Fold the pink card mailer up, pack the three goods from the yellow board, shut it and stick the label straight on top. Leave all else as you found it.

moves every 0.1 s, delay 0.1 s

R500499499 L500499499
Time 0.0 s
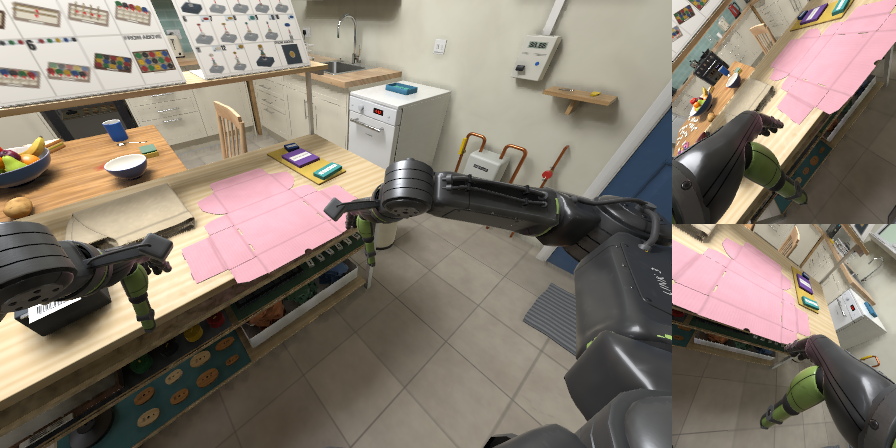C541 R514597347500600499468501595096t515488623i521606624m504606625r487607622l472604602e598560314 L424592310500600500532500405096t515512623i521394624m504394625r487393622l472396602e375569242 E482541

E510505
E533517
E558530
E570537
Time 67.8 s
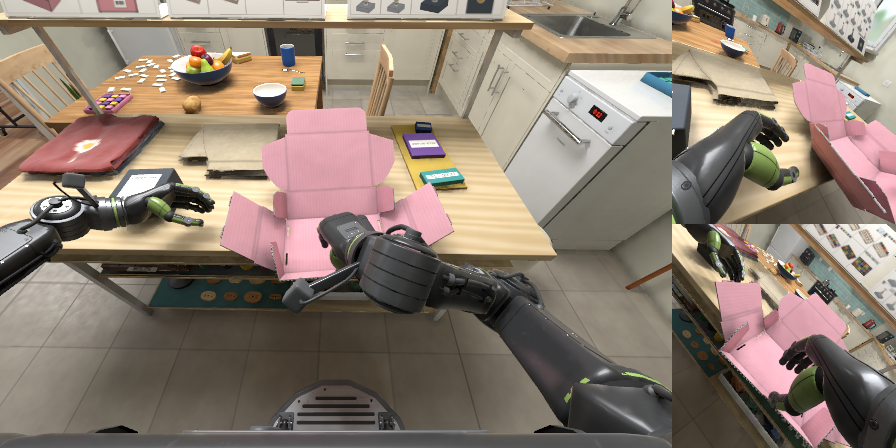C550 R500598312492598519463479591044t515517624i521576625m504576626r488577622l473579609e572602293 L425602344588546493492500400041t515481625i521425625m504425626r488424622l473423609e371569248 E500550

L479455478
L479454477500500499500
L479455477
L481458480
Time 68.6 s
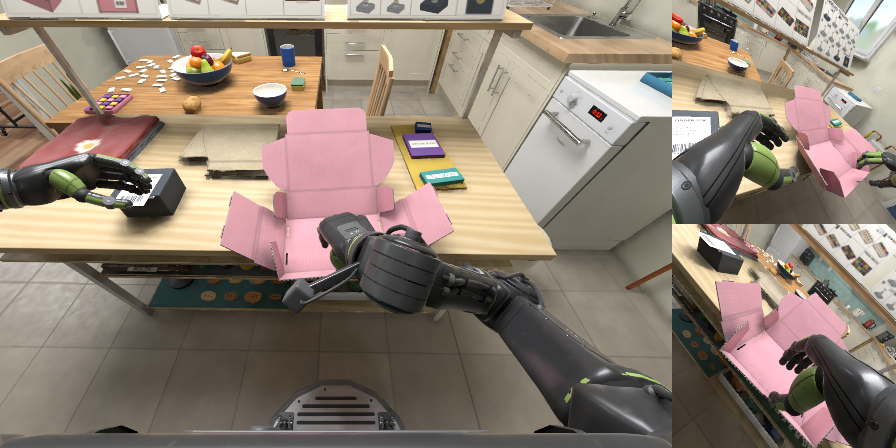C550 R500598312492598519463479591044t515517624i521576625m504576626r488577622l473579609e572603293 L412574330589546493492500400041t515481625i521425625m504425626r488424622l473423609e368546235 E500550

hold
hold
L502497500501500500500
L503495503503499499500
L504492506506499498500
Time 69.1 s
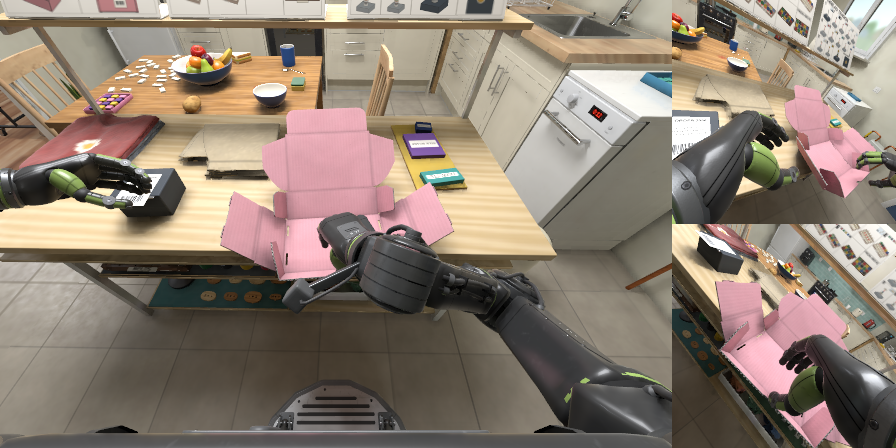C550 R500598312492598519463479591044t515517624i521576625m504576626r488577622l473579609e573602293 L412574331589546494492501400041t515481625i521425625m504425626r488424622l473423609e368546235 E500550

L505489509508498497500
L505485512510496495500
L506482515513495494500
L505480518514494493500
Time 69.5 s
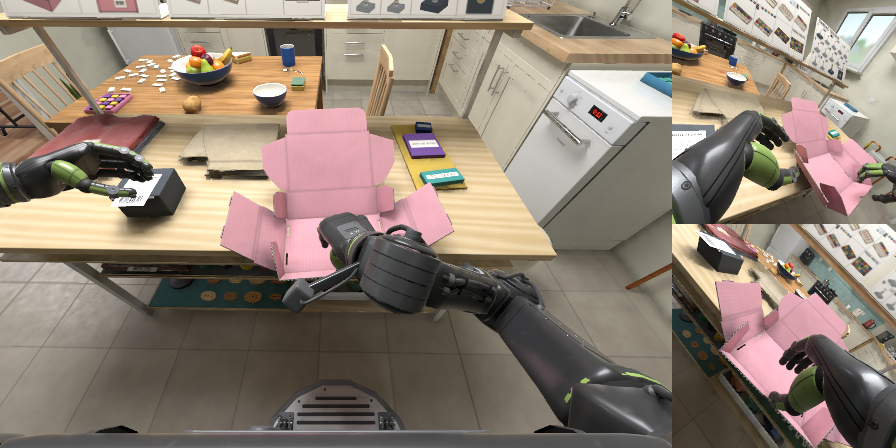C550 R500598312492598519463479591044t515517624i521576625m504576626r488577622l473579609e573602293 L414569336591541503497515401041t515481625i521425625m504425626r488424622l473423609e368548236 E500550

L502478520515491493500
L499477522515488493500
L495478523514486493500
L491481523512484493500e501509504
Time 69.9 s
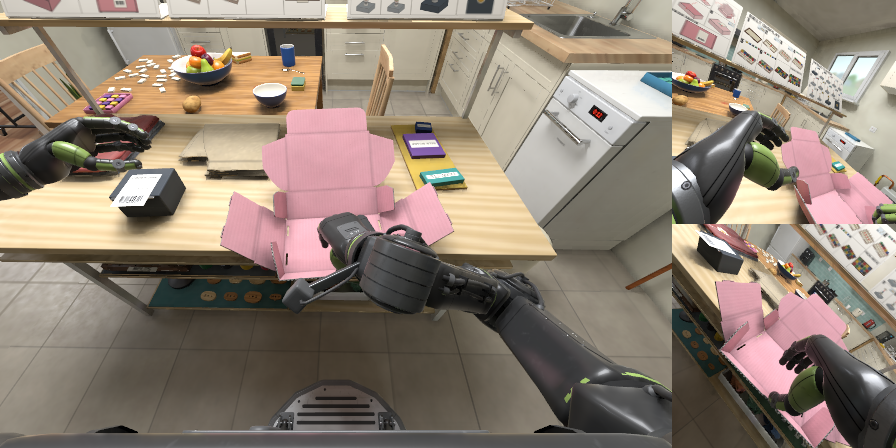C550 R500598312492598519463479591044t515517624i521576625m504576626r488577622l473579609e573602293 L414559346593529524513536408041t515481625i521425625m504425626r488424622l473423609e368551238 E500550

Re497502501 L487485523510482494500e501513503
Re500498501 L484490522506481495500e501515502
L480497523503478495500e501516501
L479506520498479496500e502518502
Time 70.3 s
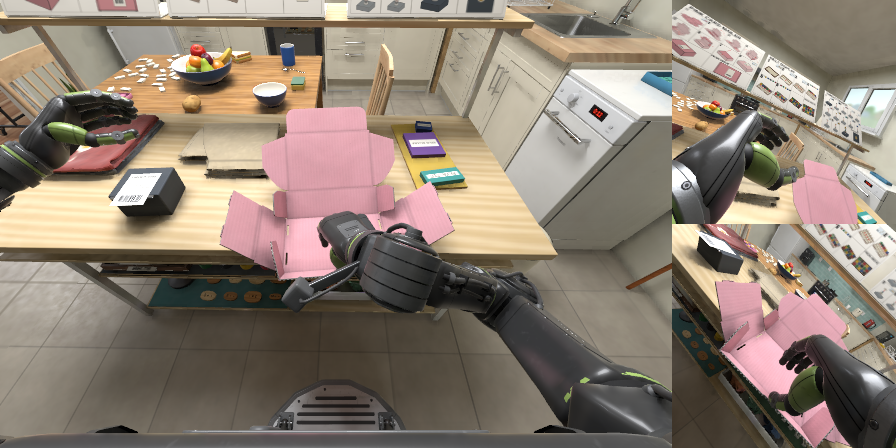C550 R500598312492598519463479591044t515517624i521576625m504576626r488577622l473579609e573602293 L407554357585517550539544419041t515481625i521425625m504425626r488424622l473423609e368556239 E500550

L482514516493483498500e502518501
L486521511490486499500e502517499
L491527505487489499500e502517498
L495531500484494501500e502514496
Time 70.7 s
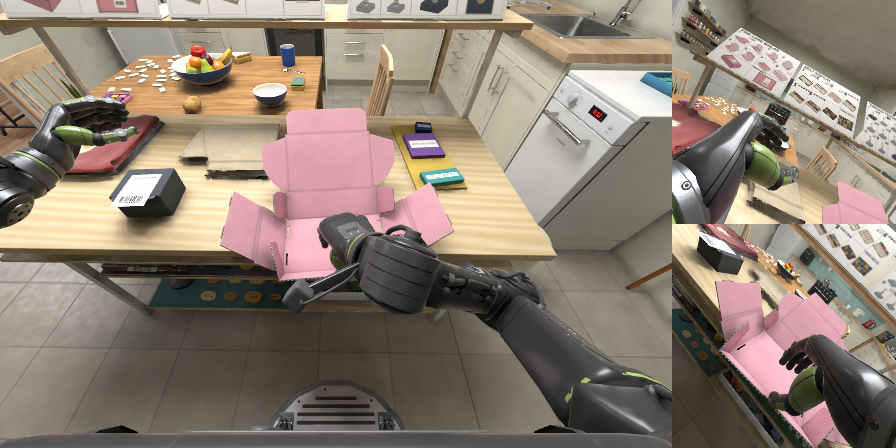C550 R500598312492598519463479591044t515517624i521576625m504576626r488577622l473579609e573602293 L399562363571522567559534426041t515481625i521425625m504425626r488424622l473423609e369564239 E500550

L496532496481497502500e502512497
L497532492479501503500e502509498
L498528487480505504500e501505498
L502520483482510504500e500500498
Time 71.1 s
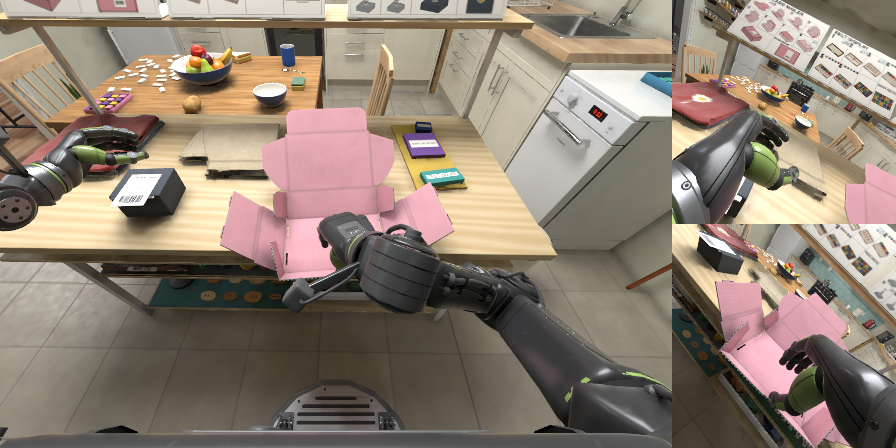C550 R500598312492598519463479591044t515517624i521576625m504576626r488577622l473579609e573602293 L397577361569541560560514421041t515481625i521425625m504425626r488424622l473423609e370568238 E500550

L508515479485514503500e500500498
L513507476488517501500e500500498
L516502474491519500500e500501499
L517496473495521499500e500501499
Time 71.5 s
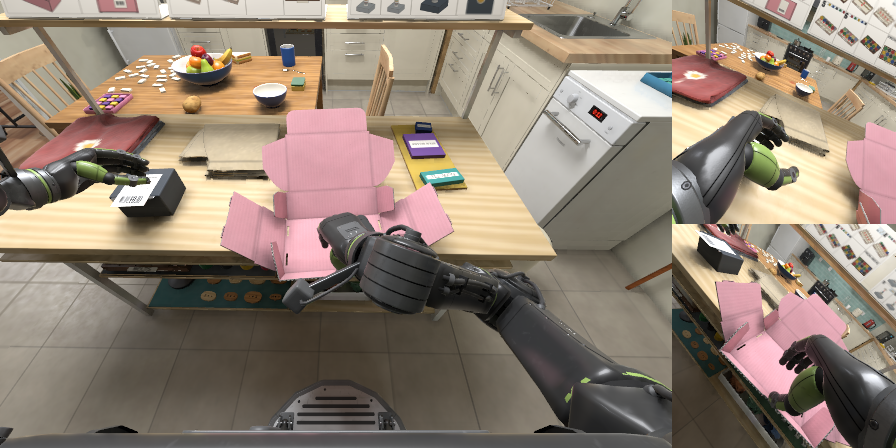C550 R500598312492598519463479591044t515517624i521576625m504576626r488577622l473579609e573602293 L401583351578553533541497409041t515481625i521425625m504425626r488424622l473423609e370568237 E500550

L517491474498520498500e500501499
L516488475500519497500e500501499
L513488476502518497500e500501499
L511487479503516497500e500500500
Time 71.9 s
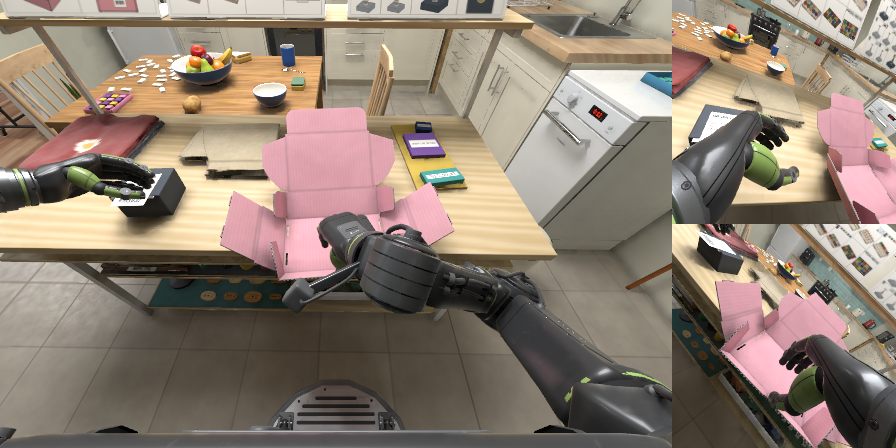C550 R500598312492598519463479591044t515517624i521576625m504576626r488577622l473579609e573602293 L408580339585551508513494401041t515481625i521425625m504425626r488424622l473423609e370568236 E500550

L509487482503513497500e500500500
L507489486503510497500e500500500
L505492489503508498500e500500500
L503495493
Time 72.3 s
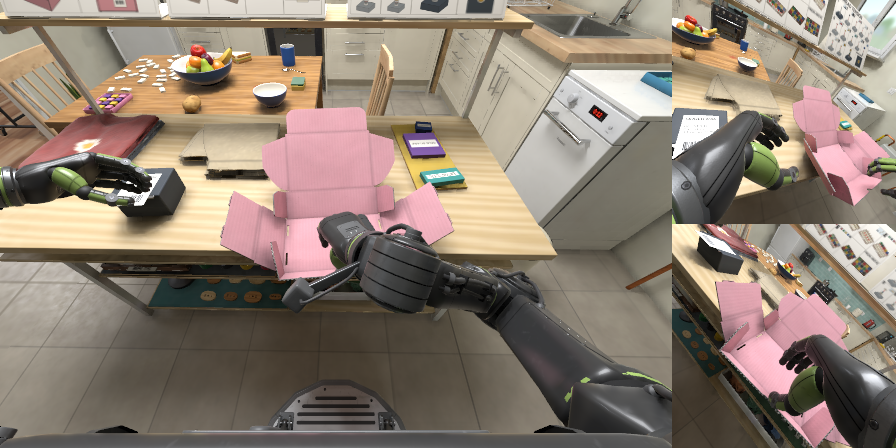C550 R500598312492598519463479591044t515517624i521576625m504576626r488577622l473579609e573602293 L411575332588548495495499400041t515481625i521425625m504425626r488424622l473423609e370568236 E500550

hold
L501499499500501499500
hold
L501499500500500500500
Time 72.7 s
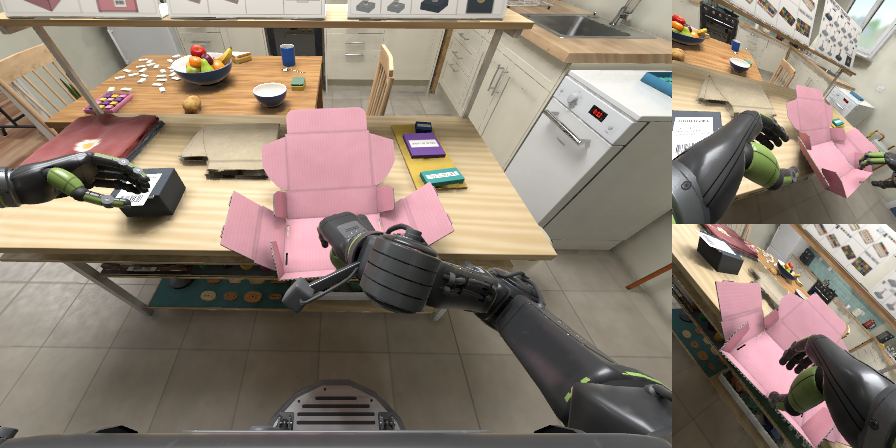C550 R500598312492598519463479591044t515517624i521576625m504576626r488577622l473579609e573602293 L411574331588547493492500400041t515481625i521425625m504425626r488424622l473423609e370568236 E500550

L502501501
L510517508
L519535517
L523545522
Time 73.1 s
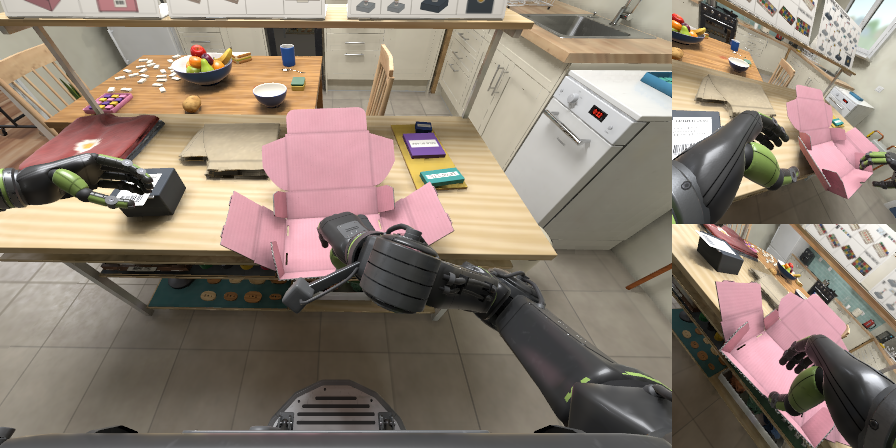C550 R500598312492598519463479591044t515517624i521576625m504576626r488577622l473579609e573602293 L414580333588547493492500400041t515481625i521425625m504425626r488424622l473423609e370570239 E500550

L525547523
L523543521
L521537518
L513522510
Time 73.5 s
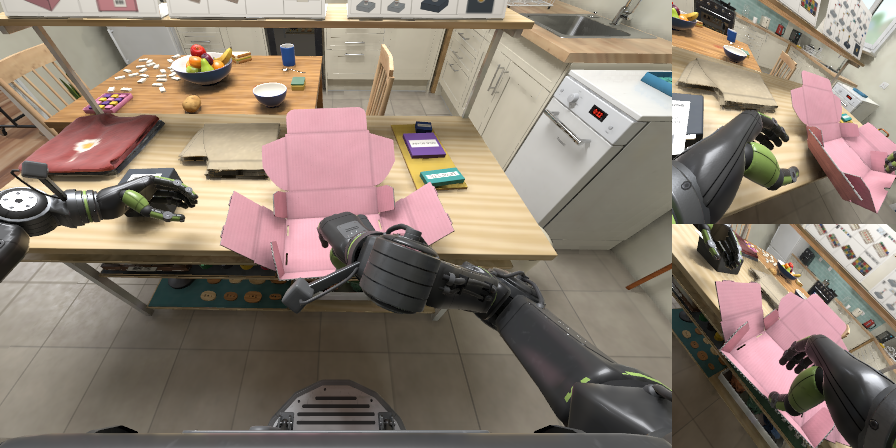C550 R500598312492598519463479591044t515517624i521576625m504576626r488577622l473579609e573602293 L423599343588546492492500400041t515481625i521425625m504425626r488424622l473423609e377584248 E500550

hold
L501499499
hold
hold
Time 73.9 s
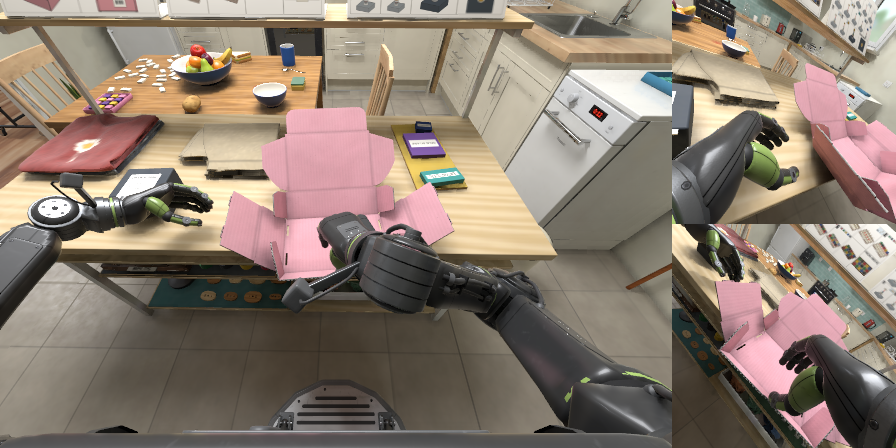C550 R500598312492598519463479591044t515517624i521576625m504576626r488577622l473579609e572602293 L425603344588547493492500400041t515481625i521425625m504425626r488424622l473423609e377585249 E500550

L501499500t500503500i500496501m500499500r500501500
Lt500512501i501486502m500491501r500511496l501504499
Lt500522501i502478501m501480501r501530478l504524491
Lt500526499i502479499m502474500r502533458l506536474
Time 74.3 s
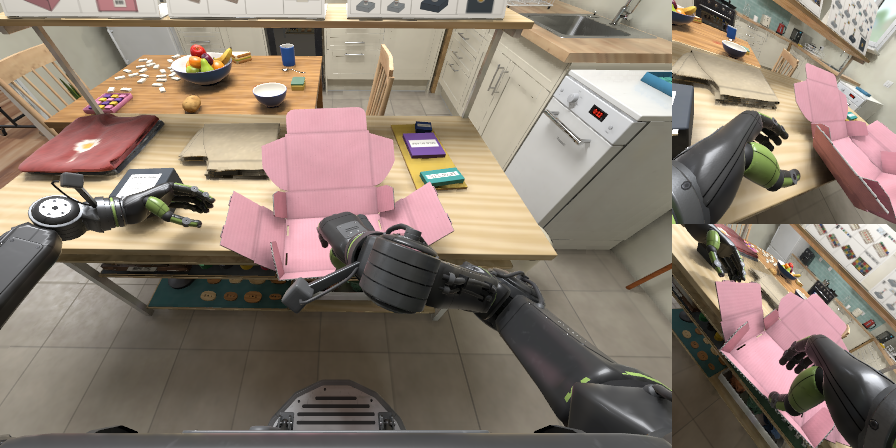C550 R500598312492598519463479591044t515517624i521576625m504576626r488577622l473579609e572602293 L425603345588547493492500400066t515493626i522410628m504415627r487440615l474432607e377585249 E500550

Lt500519497i502484497m502479499r503521456l505530459
Lm501488498r501506469l502513463
Ll501502478
Ll501500494
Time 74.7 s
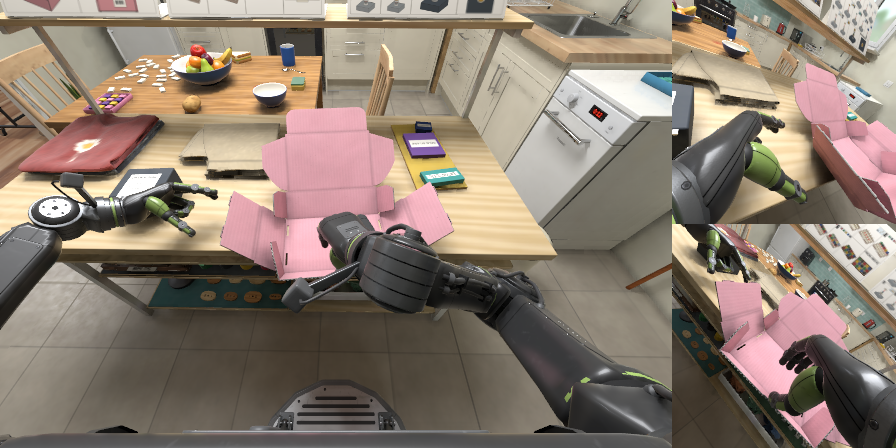C550 R500598312492598519463479591044t515517624i521576625m504576626r488577622l473579609e572602293 L425603345588547493492500400096t515512623i524395624m506394625r490460568l478462563e377585249 E500550

R501501499 L502499500r500500498l501500498
R501511496502500501500 L509503505500499500500r500499499l500500499
R502524494504500501500 L518508512500498499500
R502530492504500502500 L523511516500497499500l500500499
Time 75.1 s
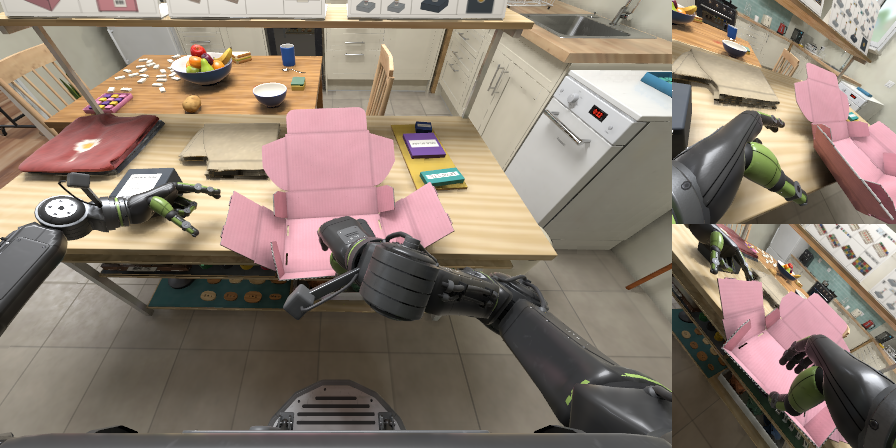C550 R500603311491597522463477590044t515517624i521576625m504576626r488577622l473579609e576605289 L429605347589546494493500400096t515512623i524394624m506394625r490460566l479462561e379588251 E500550

R502530492504500502500 L523511517500496499500l500499499
R501519494503500501500 L523511517500496499500
R501506497 L522511516500497499500
L514507510500498499500
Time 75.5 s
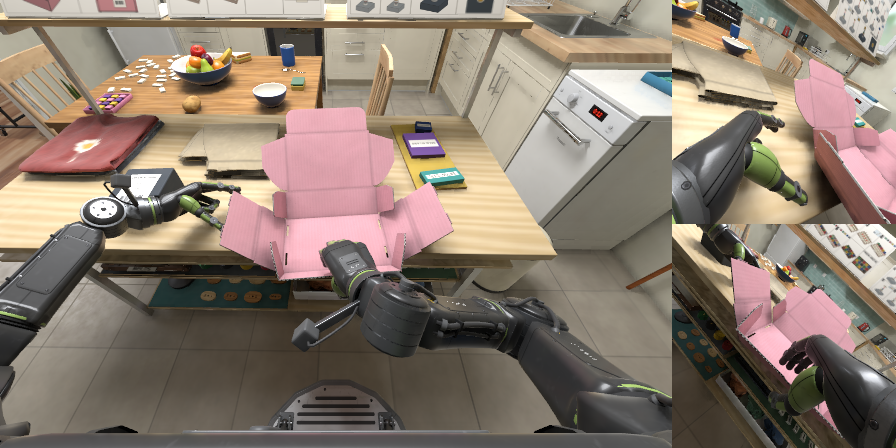C550 R500612309490596526464472589044t515517624i521576625m504576626r488577622l473579609e581609283 L438610355589545498498500400096t515512623i524394624m506393625r490460566l478461560e384593257 E500550

L506501504
hold
R501499499
Rt500505500i500496500m500495500r500495500l500496500
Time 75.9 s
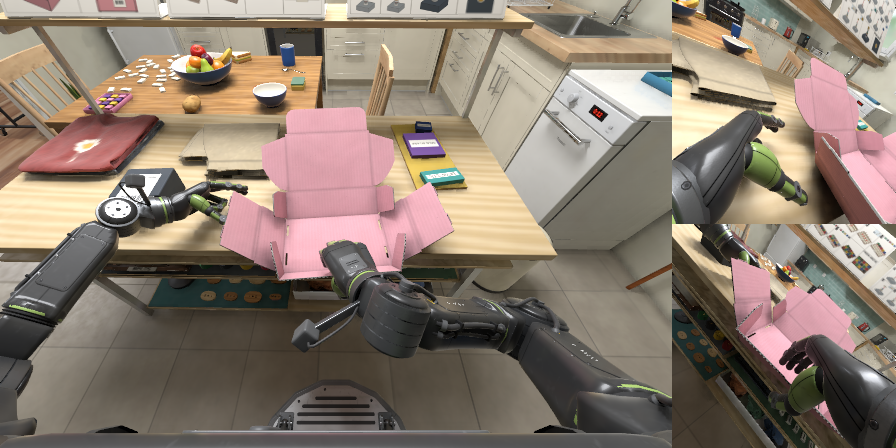C550 R500612309490596526464473589044t515517624i521576625m504576626r488577622l473579609e581609283 L439611356590544499499500400096t515512623i524394624m506393625r490460566l478461560e385594258 E500550

Ri500495500
Rt500505500m500494500r500495500l500496500
Rt500504500i500496500m500494500r500495500l500496500
Rt500504500i500496500m500494500r500495500l500496500
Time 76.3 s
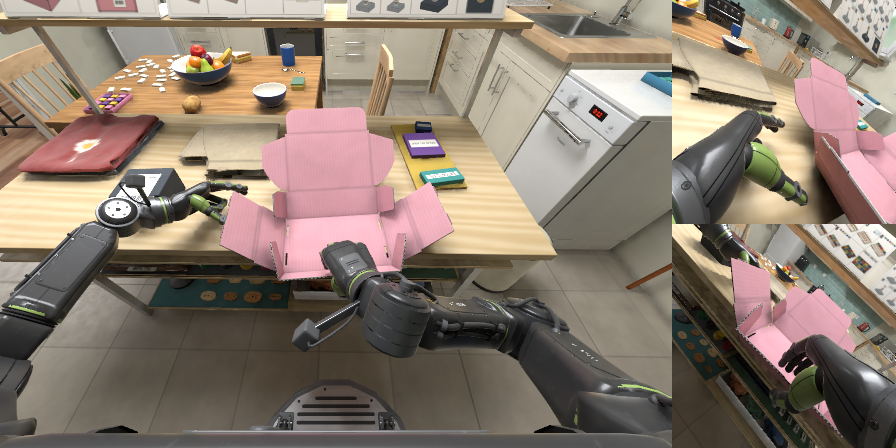C550 R500612309490596525464473589032t515523624i521571625m504569626r488570622l473573609e581609283 L439611356590544499499500400096t515512623i524394624m506393625r490460566l478461560e385594258 E500550

Rt500504500i500496500m500494500r500495500l500496500
Rt500504500i500496500m500494500r500495500l500495500
Rt500504500i500496500m500494500r500495500l500495500
Rt500504500i500496500m500494500r500495500l500495500
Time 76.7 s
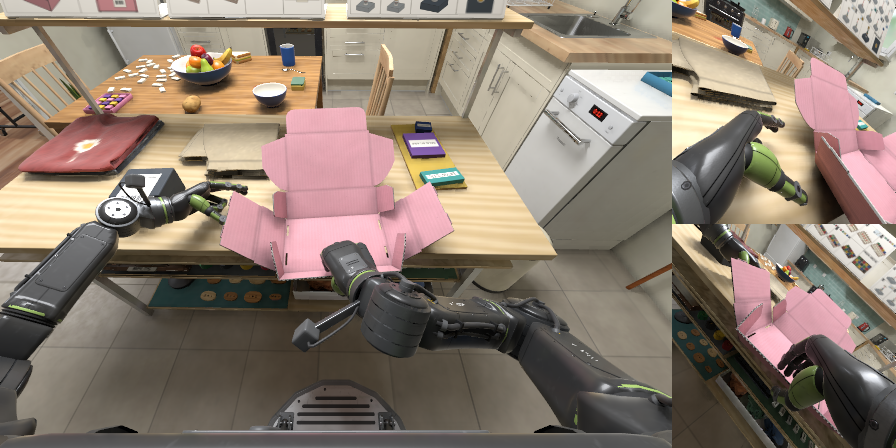C550 R500612309490596525464473589021t515527624i521566625m504561626r488564622l473567609e581609283 L439611356590544499499500400096t515512623i524394624m506393625r490460566l478461560e385594258 E500550

Rt500504500i500495500m500494499r500495500l500495500
Rt500504500i500495500m500494499r500495500l500495500
Rt500504500i500495500m500499500r500495500l500495500
Rt500505500i500495500r500494500l500494500
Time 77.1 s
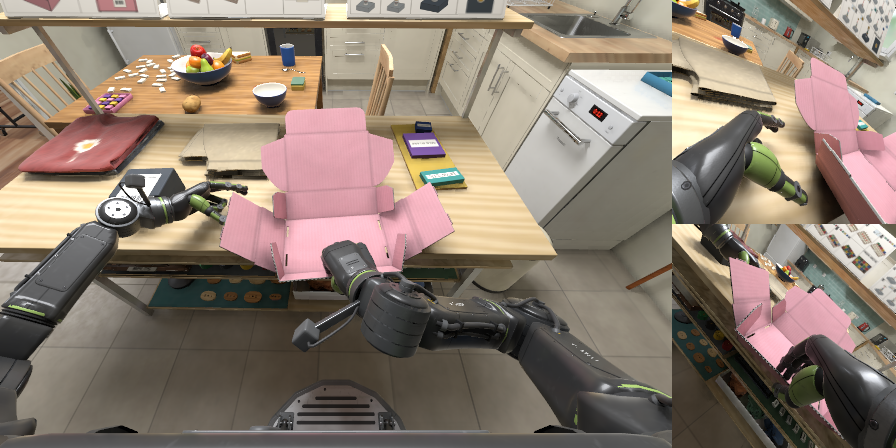C550 R500612309490596525464473589010t515532624i521560625m504555625r488557622l473561609e581609283 L439611356590544499499500400096t515512623i524394624m506393625r490460566l478461560e385594258 E500550

Rt500505500i500495500r500494500l500494500
Rt499505500i500500499l500494500
Rt499505500i500501500
Rt500505498i500496499m500498499r500498500l500497500
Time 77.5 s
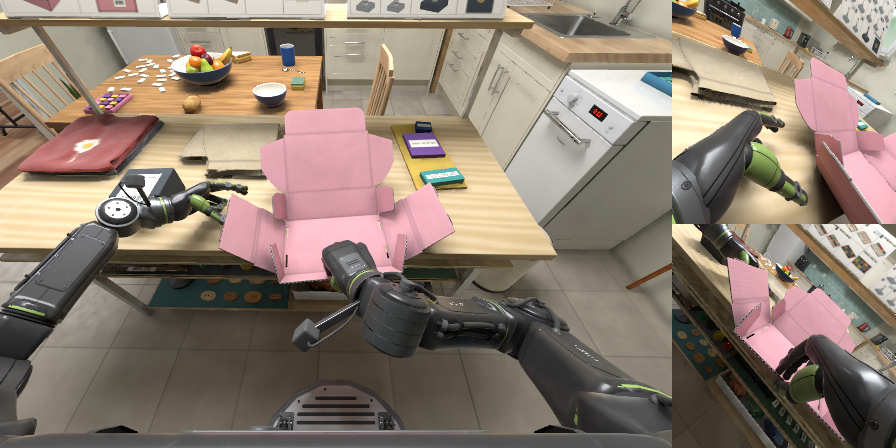C550 R500612309490596525464473589005t515537625i521558625m504557626r488552622l472554610e581609283 L439611356590544499499500400096t515512623i524394624m506393625r490460566l478461560e385594258 E500550

Rt502519492i499487496m500494497
Rt504532483i498479491m500490495
Rt505535479i498477489m500490495
Rt505534480i500477489
